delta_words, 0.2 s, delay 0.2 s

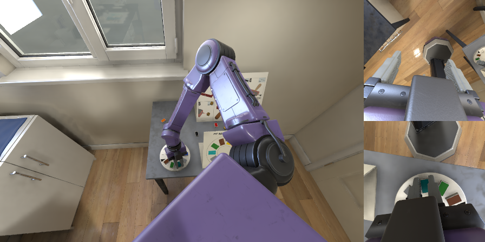R -14 700 230, 16 91 -37, -92 0 -39, 18. L -510 299 31, 0 100 0, 74 0 67, 94. Base. Head -42 54. Camera 736, 0 81 59, 100 0 0

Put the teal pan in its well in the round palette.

R down 1 open 15 L right 0 B500500500 E500500
